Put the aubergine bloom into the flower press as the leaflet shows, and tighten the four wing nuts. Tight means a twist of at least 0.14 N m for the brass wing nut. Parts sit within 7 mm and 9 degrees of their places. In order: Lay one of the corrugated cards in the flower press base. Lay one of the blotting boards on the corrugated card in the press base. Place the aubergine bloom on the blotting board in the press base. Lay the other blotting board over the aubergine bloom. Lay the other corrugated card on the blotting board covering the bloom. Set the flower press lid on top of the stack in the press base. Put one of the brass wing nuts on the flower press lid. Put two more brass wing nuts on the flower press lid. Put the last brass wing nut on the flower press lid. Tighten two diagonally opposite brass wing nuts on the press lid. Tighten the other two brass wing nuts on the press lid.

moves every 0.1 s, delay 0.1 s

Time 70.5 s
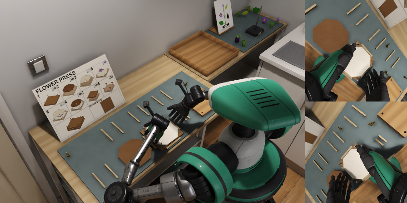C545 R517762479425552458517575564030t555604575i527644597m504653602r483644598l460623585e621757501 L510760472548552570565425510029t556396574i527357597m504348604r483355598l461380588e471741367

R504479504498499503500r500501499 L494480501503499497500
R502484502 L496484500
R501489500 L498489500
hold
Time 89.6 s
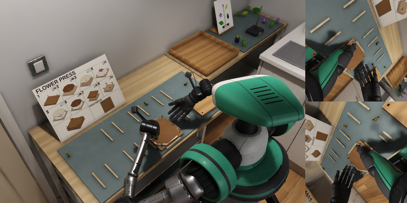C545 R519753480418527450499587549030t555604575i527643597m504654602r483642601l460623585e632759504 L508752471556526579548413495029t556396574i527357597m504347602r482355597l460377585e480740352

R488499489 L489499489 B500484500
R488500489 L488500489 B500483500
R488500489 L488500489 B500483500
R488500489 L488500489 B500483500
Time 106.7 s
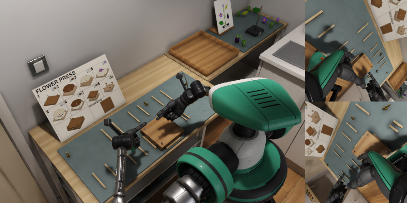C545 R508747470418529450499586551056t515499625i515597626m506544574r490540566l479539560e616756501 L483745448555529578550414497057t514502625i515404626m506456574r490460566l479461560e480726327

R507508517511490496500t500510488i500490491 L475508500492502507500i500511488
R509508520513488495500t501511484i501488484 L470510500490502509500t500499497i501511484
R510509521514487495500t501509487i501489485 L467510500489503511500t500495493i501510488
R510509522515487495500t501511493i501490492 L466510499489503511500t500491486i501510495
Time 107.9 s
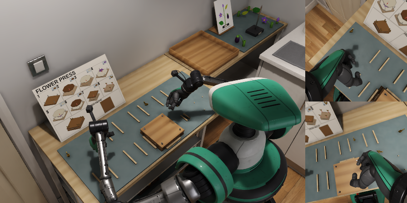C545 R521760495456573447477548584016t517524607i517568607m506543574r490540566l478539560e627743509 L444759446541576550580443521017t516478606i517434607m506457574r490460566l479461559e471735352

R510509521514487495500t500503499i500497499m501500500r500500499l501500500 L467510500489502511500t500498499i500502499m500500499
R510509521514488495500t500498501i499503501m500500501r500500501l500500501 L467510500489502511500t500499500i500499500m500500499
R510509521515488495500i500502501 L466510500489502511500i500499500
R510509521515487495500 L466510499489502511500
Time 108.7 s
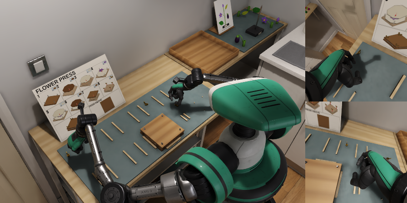C545 R530768513485594470450518585014t517527606i518567608m506543574r490540566l478539559e634738510 L416768444519596519593476527014t517474606i517432608m506457575r490459566l479461560e469734368

R510519522515488495500 L471520499491502510500
R510523520515487495500 L473522500492502509500
R509524519514488495500e511497499 L477523500493502508500
R508523517512490496500 L480522500494502507500
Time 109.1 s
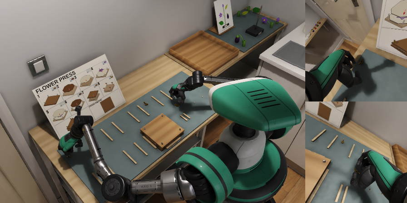C545 R534777523495599488436506577014t517527606i518567608m506543574r490540566l478539559e638738509 L403776444507600507596492527014t517474606i517432608m506457575r490459566l479461560e470735375

R506517514509492497500 L484517500495502505500
R504513509506494498500 L489511501497501504500
R503506505 L494506500
R502502502502499500500
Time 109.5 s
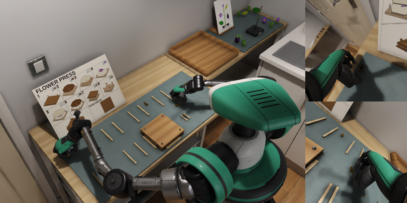C545 R536784528500600499429501570014t517527606i518567608m506543574r490540566l478539559e640737509 L397782443501600500597499525014t517474606i517432608m506457575r490459566l479461560e470736379

hold
hold
hold
R500502500
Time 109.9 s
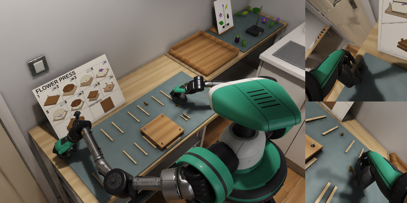C545 R537784529500600500428500570014t517527606i518567608m506543574r490540566l478539559e640737509 L397783443500600500597500525014t517474606i517432608m506457575r490459566l479461560e470736379

R499504499499501500500
R499508499
R499510499500501500500
R500512500500501500500
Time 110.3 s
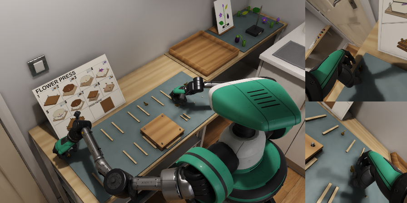C545 R536787528500600500429500570014t517527606i518567608m506543574r490540566l478539559e640738508 L397783443500600500597500525014t517474606i517432608m506457575r490459566l479461560e470736379

R500512500
R500510500
R500508500
R500505500
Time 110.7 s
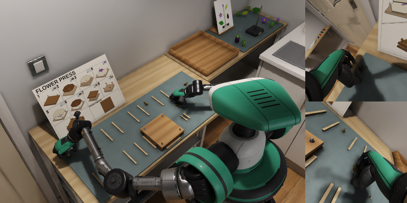C545 R536791528500600500429500571014t517527606i518567608m506543574r490540566l478539559e640740508 L397783443500600500597500525014t517474606i517432608m506457575r490459566l479461560e470736379

R500503500
hold
L500500500
Ri499501501
hold
Ri499502501
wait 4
R500500500t501505500i500496501
hold
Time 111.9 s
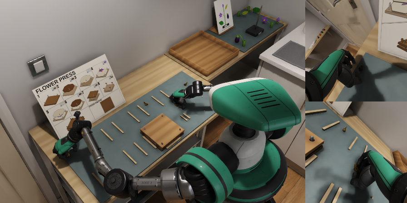C545 R536792528500600500429500571014t517527606i517567607m506543574r490540566l478539559e640740508 L397783443500600500597500525014t517474606i517432608m506457575r490459566l479461560e470736379

Ri501495500
Ri501495500
Rt500501500i501495500
Rt500502500i500495500
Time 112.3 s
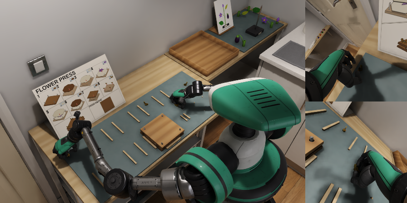C545 R536791528500600500429500571006t518532606i518562608m506543574r490540566l478539559e639740508 L397783443500600500597500525014t517474606i517432608m506457575r490459566l479461560e470736379

Rt500503500i500495500
Rt500503500i500495500
Rt500500499i500499499
R501501500t501502498i501497498m500500498r500500497l501500498
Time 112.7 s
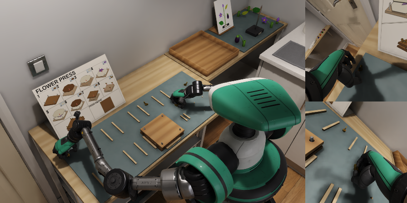C545 R536791528500600500429500571003t517533607i518558608m506543574r490540566l478539559e639740508 L397783443500600500597500525014t517474606i517432608m506457575r490459566l479461560e470736379

Rm500500497
Rt500503499i500496499m500500497r500500497l501500497
Ri500496499m500500497r500500497
Rt500503499m500500497r500500497l500500498
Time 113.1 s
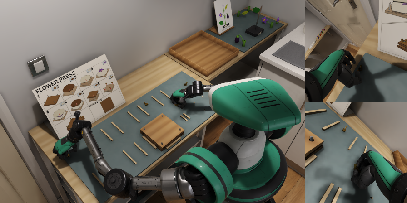C545 R536792528500600500429500571002t518534606i518558607m506543571r490540563l479539557e640740508 L397783443500600500597500525014t517474606i517432608m506457575r490459566l479461560e470736379

Rm500500497r500500497l500500498
Rt500504498i501495498m500500497r500500497l500500498
R501499500t501507497i502492496m500500497r500501498l500501498
R501498500t501508496i502491495m500500497r500501498
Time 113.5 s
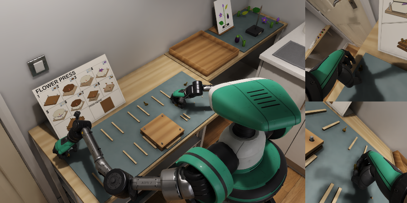C545 R536791528500600500429500571002t518534606i518558608m506543567r490540559l479539554e640740508 L397783443500600500597500525014t517474606i517432608m506457575r490459566l479461560e470736379

R500493500t501509496m500501498l500501498
R499488500i501491495m500501498r500501498
R498482498l500501498
R497478496500499500500m500501499
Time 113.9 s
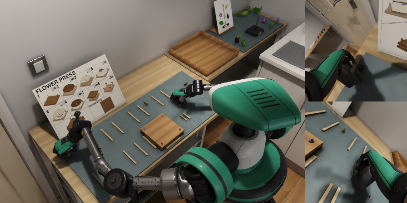C545 R536788528500600500430500571002t518534606i519558608m506544564r490541557l478541552e639739508 L397783443500600500597500525014t517474606i517432608m506457575r490459566l479461560e470736379

R492475491500497500500r499501499l500501499
R485474486500494500500
R477478477500491500500
R470484471500490500500e473502504
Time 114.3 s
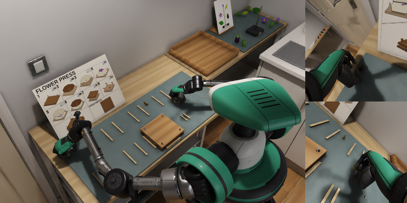C545 R532779524500600500426500567002t518534606i518558608m506545563r490542556l478542551e635738510 L397783443500600500597500525014t517474606i517432608m506457575r490459566l479461560e470736379

R465492465500488500500
R462495463500487500500
R461498461500486500500
R461498461500487501500
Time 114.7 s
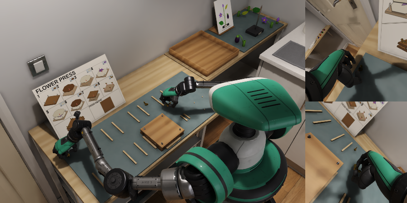C545 R518775510500600500415501553002t518534606i518558608m506545563r490542556l478542551e620741510 L397783443500600500597500525014t517474606i517432608m506457575r490459566l479461560e470735379

R461499462500487501500
R462499463500487501500e462502494
R465500465500488500500
R470502469500490500500
